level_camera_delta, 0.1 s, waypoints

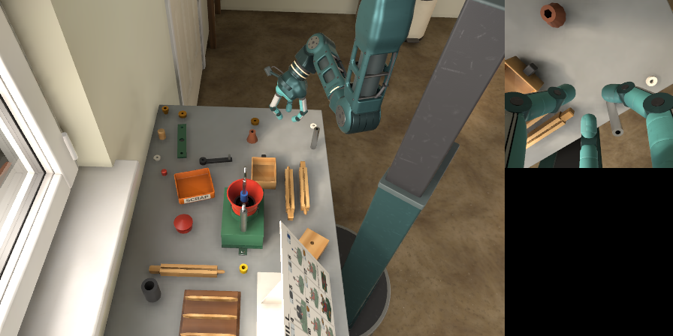R 136 904 958, -2 100 1, 94 2 34, 33, tips 0 -25 152, 21 12 152, -21 12 153. Base. Camera 1042, 2 78 63, 100 -3 0

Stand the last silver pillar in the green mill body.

R590490485500541498501t500500500i500500500m499501500 B500500500
